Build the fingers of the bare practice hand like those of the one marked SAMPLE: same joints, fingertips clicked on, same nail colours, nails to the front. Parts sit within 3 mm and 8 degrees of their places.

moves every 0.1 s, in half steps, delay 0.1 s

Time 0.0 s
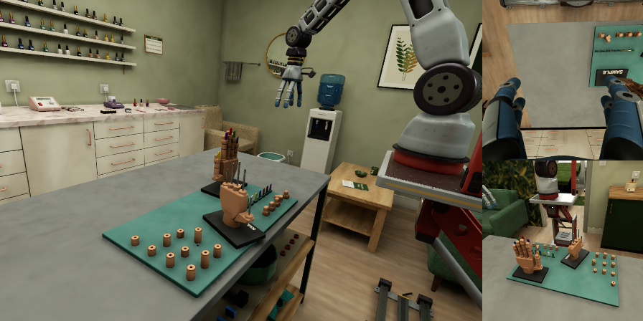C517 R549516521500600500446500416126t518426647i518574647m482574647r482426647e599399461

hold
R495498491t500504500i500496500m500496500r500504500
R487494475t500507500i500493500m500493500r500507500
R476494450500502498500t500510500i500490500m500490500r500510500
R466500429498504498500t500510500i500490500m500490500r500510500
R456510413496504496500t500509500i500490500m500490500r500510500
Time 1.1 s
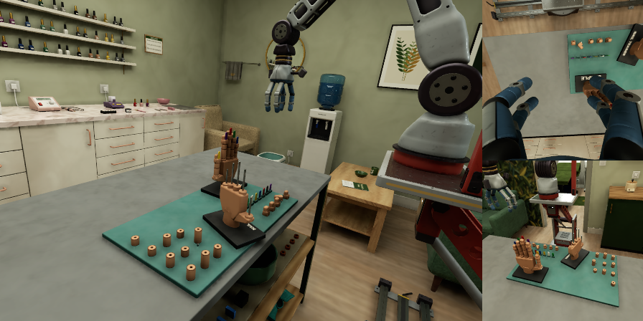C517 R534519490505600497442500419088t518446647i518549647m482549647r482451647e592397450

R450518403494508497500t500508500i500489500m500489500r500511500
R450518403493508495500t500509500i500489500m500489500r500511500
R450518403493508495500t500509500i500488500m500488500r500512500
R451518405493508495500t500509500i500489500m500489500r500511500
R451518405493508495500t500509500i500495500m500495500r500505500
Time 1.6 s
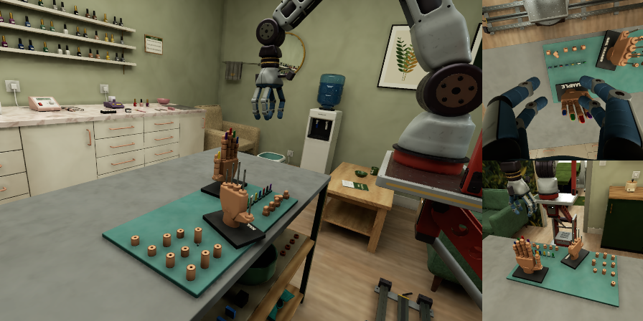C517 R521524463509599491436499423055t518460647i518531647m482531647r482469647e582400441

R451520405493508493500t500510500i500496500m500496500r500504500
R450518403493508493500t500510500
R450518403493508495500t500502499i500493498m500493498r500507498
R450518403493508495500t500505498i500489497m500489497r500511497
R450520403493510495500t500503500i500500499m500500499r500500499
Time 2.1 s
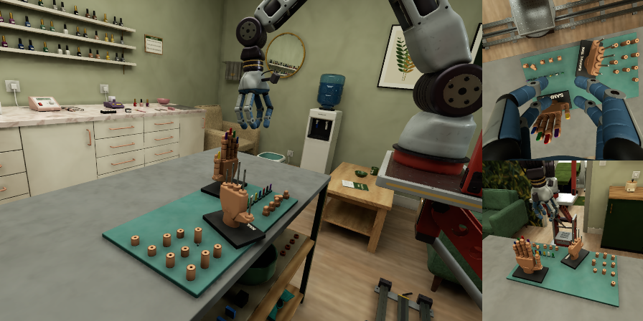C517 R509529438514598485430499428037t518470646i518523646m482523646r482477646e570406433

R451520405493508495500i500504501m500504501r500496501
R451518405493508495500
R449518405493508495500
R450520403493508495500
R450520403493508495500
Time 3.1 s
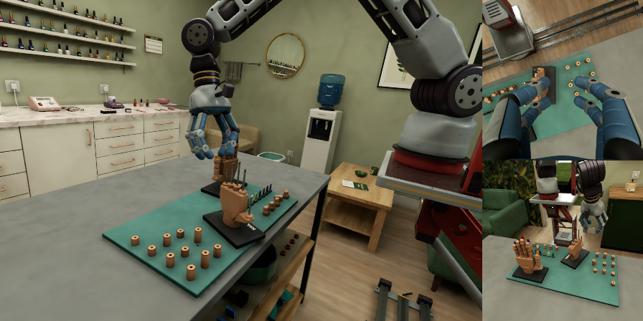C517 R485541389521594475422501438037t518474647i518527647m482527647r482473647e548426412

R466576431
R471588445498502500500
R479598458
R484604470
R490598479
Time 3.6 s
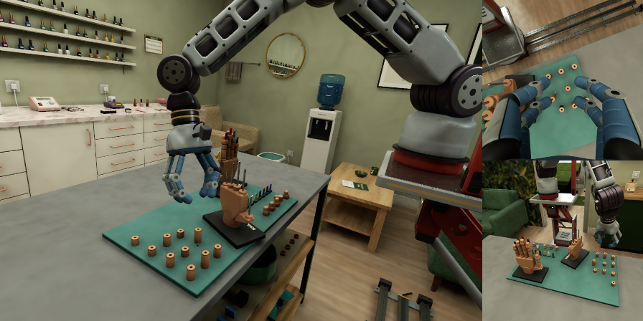C517 R478564375521594473421500438037t518474647i518527647m482527647r482473647e537445405

R493590489
R497568494
R500548498
R500526500
R500516500
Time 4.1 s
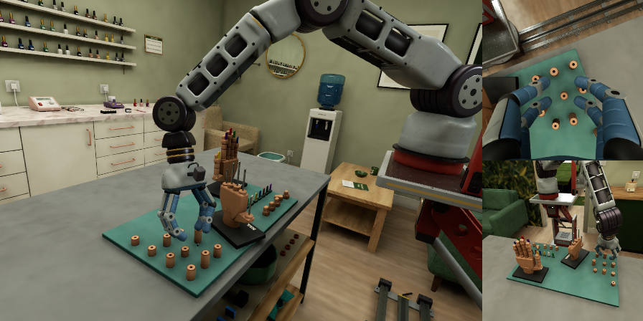C517 R477580373521594473421500439037t518474647i518527647m482527647r482473647e532456403

R500508500
R500504500
hold
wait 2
R498538500t500503500i500498500m500498500r500502500
R494572501t500506500i500495500m500495500r500505500
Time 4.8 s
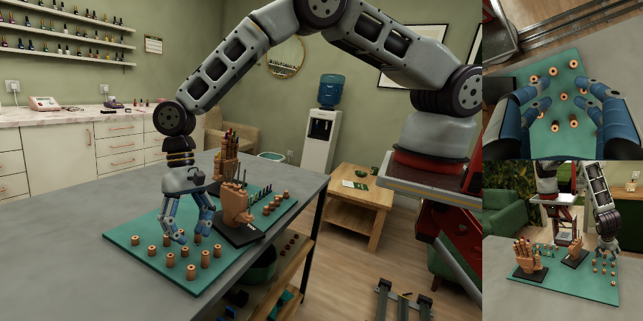C517 R477581373521594473421500439037t518474647i518527647m482527647r482473647e532459403

R496570500t500509500i500491500m500491500r500509500
R498532500t500506500i500489500m500489500r500511500
Rt500506500i500495500m500495500r500505500
Rt500504500i500495500m500495500r500505500
Rt500505498i500495498m500495498r500505498
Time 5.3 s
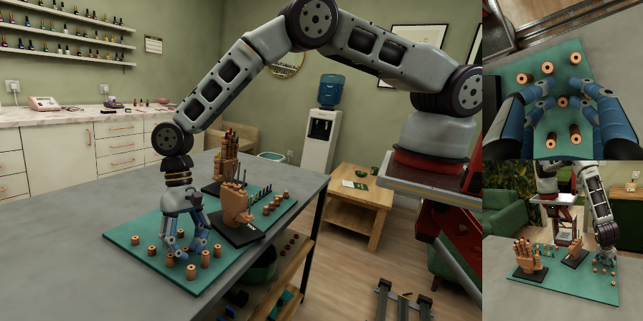C517 R476592373521594473421500439017t518484647i518517647m482517647r482483647e529466403

Rt500501500i500499500m500499500r500501500
Ri500499500m500499500r500501500
Ri500501501m500499500r500501500
R500494500m500498500r500502500
R500484500
R500462502m500497500r500503500
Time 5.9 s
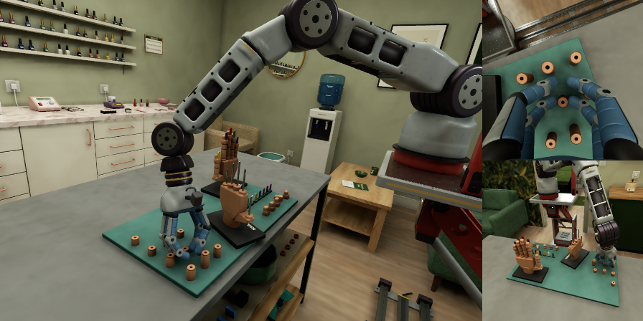C517 R477591373521594473421500439014t518485647i518515647m482516647r482484647e530465403

R500440502
R503422506m500497499r500503499
R507410511
R510404521r500503499
R514406531m500497499
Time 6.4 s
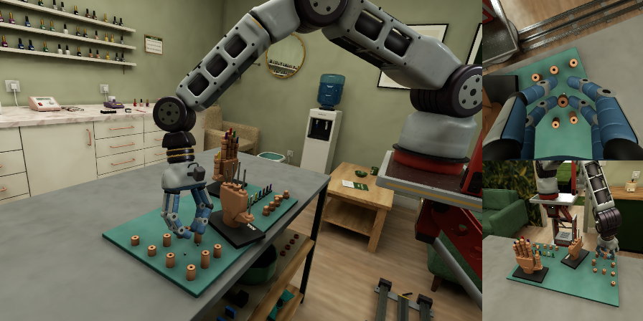C517 R477574375520594473421500439014t518485647i518515647m482515647r482485647e535449405

R519412540
R524418550m500496499r500504499
R529426557m500496498
R534436567r500504498
R537444572
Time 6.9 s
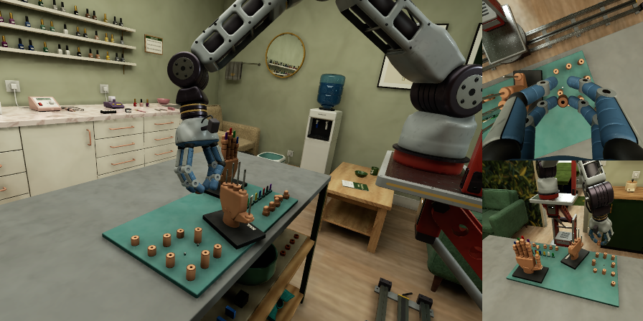C517 R483553387520594473421500439014t518485647i518515647m482515647r482485647e544432413

R539452578
R540460582m500496499
R542466584
R540480582m500495499r500504499
R537500572
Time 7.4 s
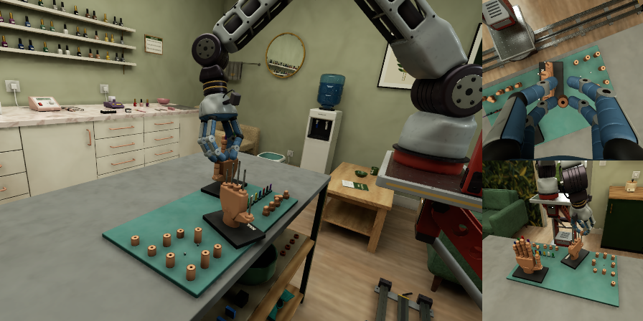C517 R493542408520594473421499439014t518485647i518515647m482515647r482485646e552420424

R529516555r500505499
R518524530
R506522513m500495498
R500518504r500505498
R500510500
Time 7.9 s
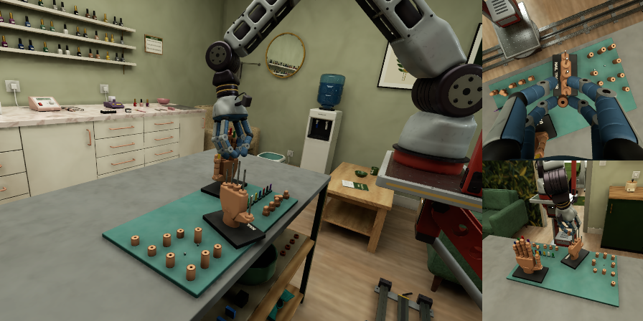C517 R498546418521594473421500439014t518485647i518515647m482515647r482485647e552421428

hold
Rr500506498
hold
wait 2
R493514493
R486528487
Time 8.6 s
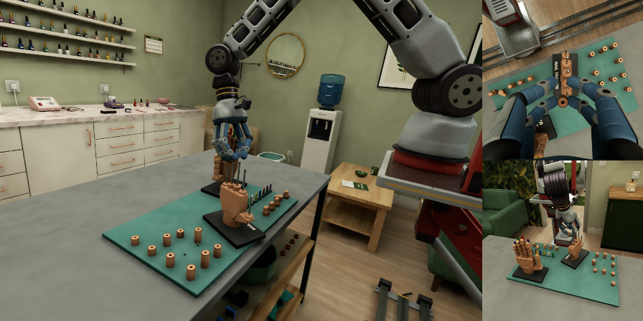C517 R497547417521594473421500439014t518485647i518515647m482515647r482485647e551422428

R489532489m500494498
R496526496
R500528500
R500536500
R500542500r500507498
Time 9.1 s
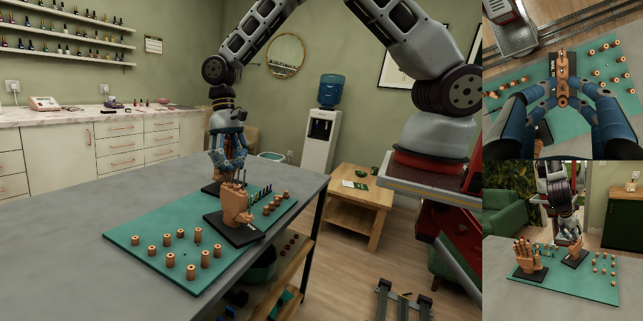C517 R496554416521594473421500439014t518485647i518515647m482515647r482485647e548426427

R500540500t500499500i500501500m500496498r500505498
R500530500t500495500i500505500m500500498r500501498
R500516500t500492500i500508500m500504498r500496498
Rm500506499r500495499
Rm500506500r500494500
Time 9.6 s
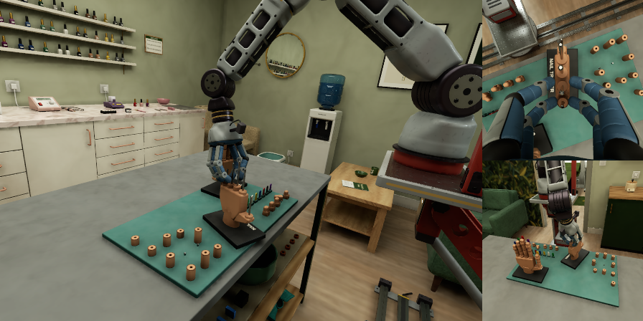C517 R496562416521594473421500439025t518479647i518520647m482517645r482483645e544431428

Rm500505501r500495501
Rm500503501
Rr500498501
R500490500m500501501
R500472500
R500444500
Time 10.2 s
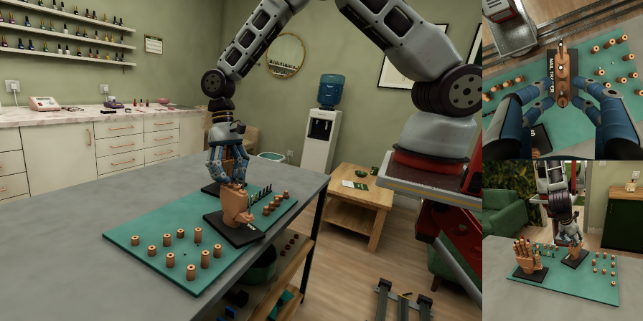C517 R496561416521594473421500439030t518477647i518523647m482523646r482477646e545429428

R500420500
R493408493502502500500t500503500i500497500m500497500r500503500
R481410478502506500500t500504499i500494499m500495499r500505499
R465446462506512501500t500502500i500499500m500499500r500501500
R454502447510520501500t500502500i500498500m500498500r500501500
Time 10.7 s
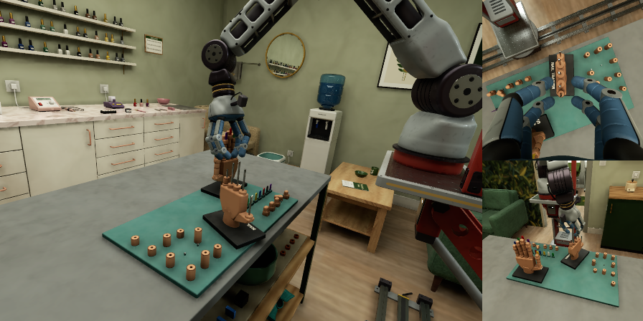C517 R494540413520594474419500441024t518480646i518519646m482520646r482480646e553420424

R446550438512528503500t500499500i500501500m500500501
R446568438513532505500
R449568442515532504500t500499500
R449568443515534504500
R451564443515534504500m500500499
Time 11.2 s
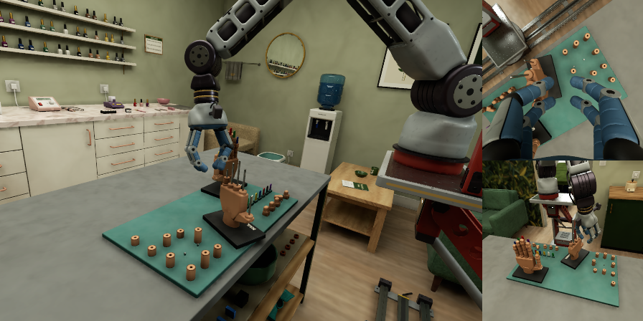C517 R481553398512597481407504463025t518480646i518520646m482520647r482480646e544432414

R451564445515534506500
R451566445517534506500
R449568443517534506500
R447568442515532504500
R445570442513530505500
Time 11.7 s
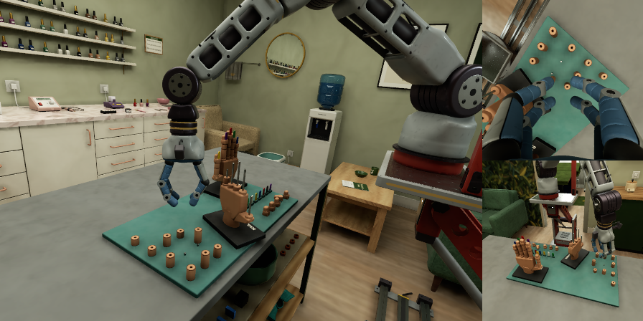C517 R468570384504600492400503492025t518480647i518520646m482520646r482480646e536449401

R449568445513526505500
R456562451511520505500
R465548462506514503500
R477534474
R486522485
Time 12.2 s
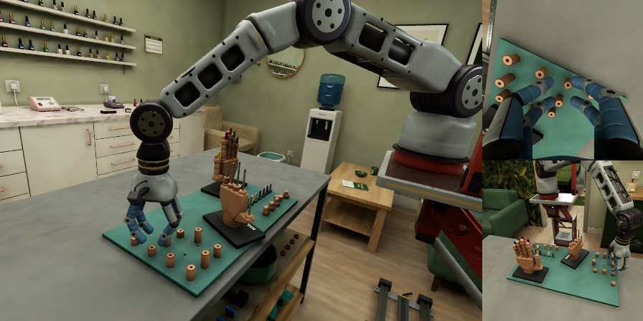C517 R457584373501600500401501510025t518480647i518520646m482520646r482480646e531467393

R493514493
R496508496
hold
hold
hold
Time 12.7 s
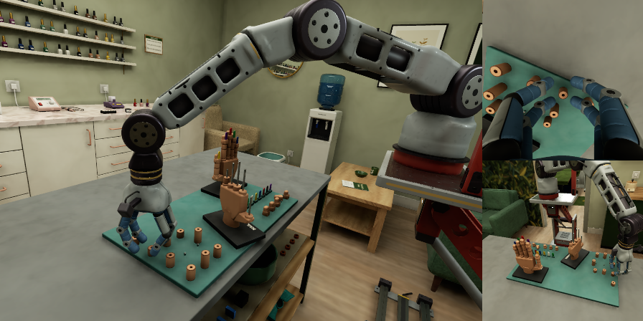C517 R455587371501600500401500511025t518480647i518520646m482520646r482480646e530472392

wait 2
R500518498
R500536498t500502500i500499500m500499500r500501500
R500536498t500505500i500496500m500496500r500504500
R500520500498500502500
Rt500504500i500496500m500496500r500504500
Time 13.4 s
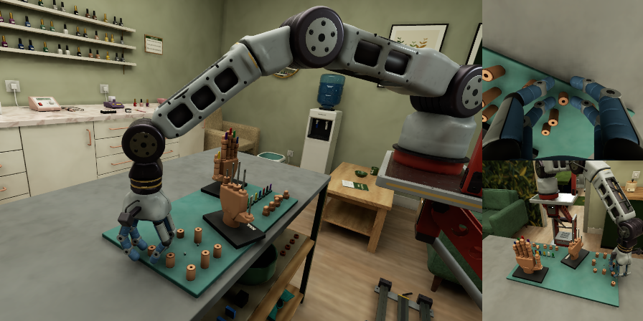C517 R455593370500600500401500511020t518483647i518518646m482518646r482482646e530476392

Rt500502499i500497499
Rt500505498i500492498m500493498r500507498
Rt500508497i500488496m500488496r500512496
Rt500508497i500489496m500488495r500512495
Rt500505498
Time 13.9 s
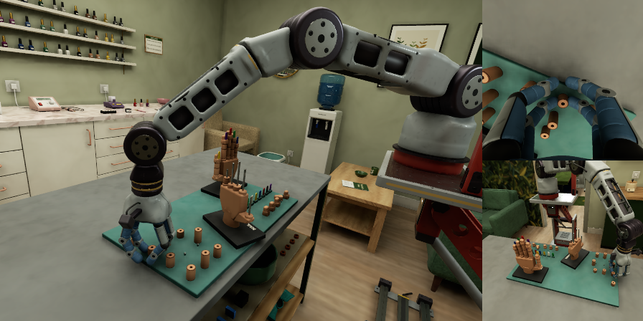C517 R455593370500600499401500511006t518489645i518510645m482515646r482485646e530476392

R500494500t500494503i500508504m500500501r500500501
R500484500i500509504
R500464502
R502442504m500498500
R512424513500498500500
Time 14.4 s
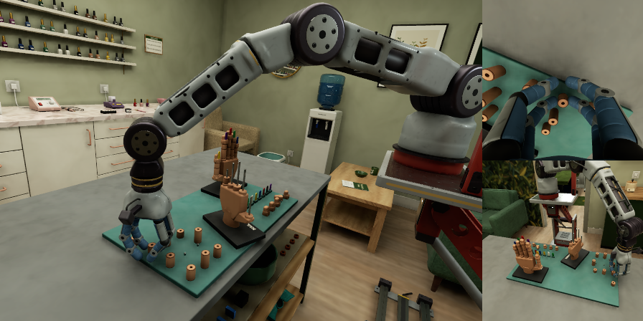C517 R455590370500600499401500511011t518486647i518513647m482516647r482484647e530473392

R523414524500492500500
R537414538500486500500m500497499r500502499
R548424551502478498500r500503499
R555434558502472498500
R557440560500466498500
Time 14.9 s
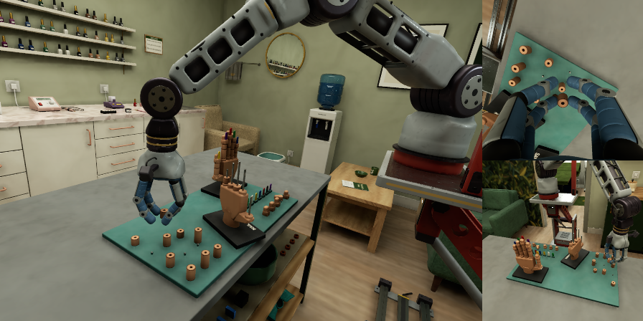C517 R463569379500600500400500499013t518486647i518514647m482515647r482484647e538446398

R557440560500464500500m500497499r500503499
R555444558500464500500
R555446556500464500500r500504499
R555446558500464498500m500496499
R555444560502464498500
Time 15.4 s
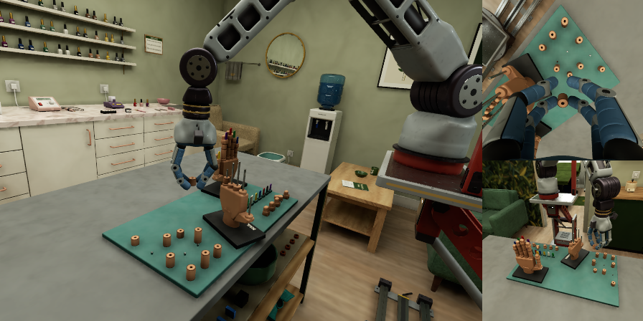C517 R477554394499600499405499468013t518486647i518514647m482515647r482485647e548426407

R556442562502466498500m500496498r500504498
R558444562500468500500
R560448566500470500500
R553476558500476500500
R540516546502486498500m500496499
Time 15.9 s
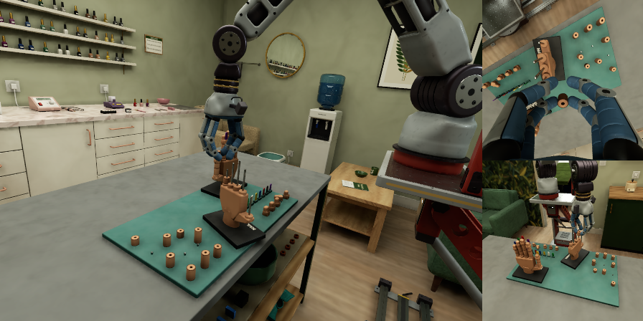C517 R490541409499600499417499445013t518486647i518514647m482515647r482485647e559413415

R525544527502494498500r500505499
R514542513
R504528504m500495499
R500518500
R498510500
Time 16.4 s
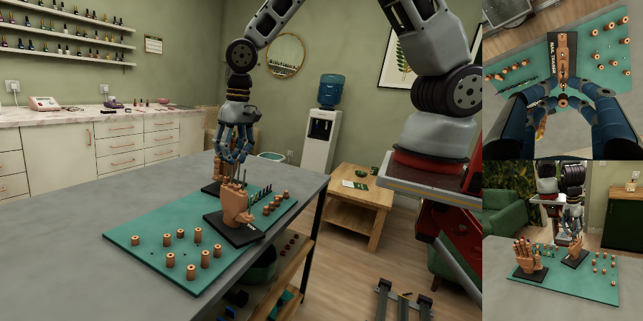C517 R497548415500600500421500439013t518486647i518514647m482515647r482485647e558414418

Rr500505498
Rm500494498
R500500500
hold
hold
R502510498
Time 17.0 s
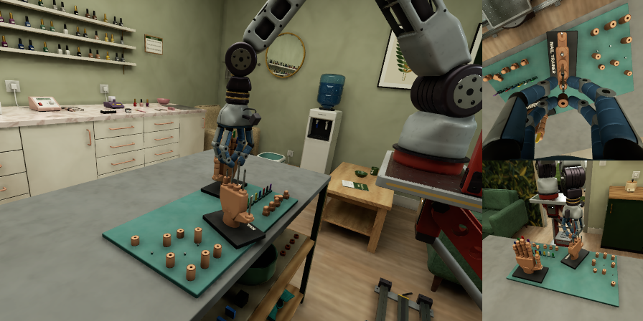C517 R496549415500600500421500439013t518486647i518514647m482515647r482485647e558415418

R503520494
R503524494m500494497
R502522498
R500528500
R500532500t500498500i500501500m500495498r500504498
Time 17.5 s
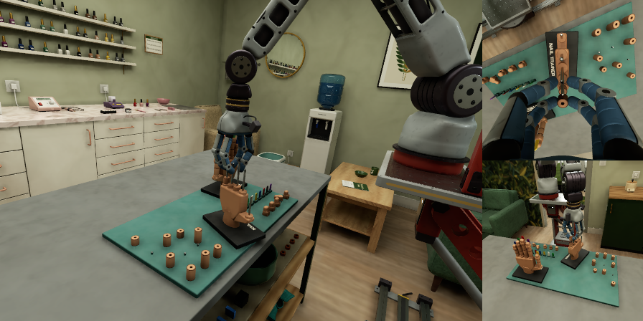C517 R497555415500600500421500439013t518486647i518514647m482515646r482485647e555417417

R500528500t500495500i500505500m500500499r500500498
R500516500t500492500i500508500m500504499r500496499
Rt500493500m500506499r500494499
Ri500505500m500506500r500494500
Rm500505501r500495501
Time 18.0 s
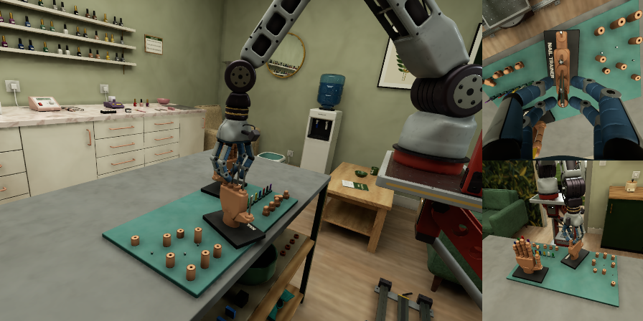C517 R497559415500600500421500439029t518477647i518522647m482520645r482480645e553420417

hold
Rm500502501
R500490502
R500472502
R504446502498502500500
R508422503498504500500
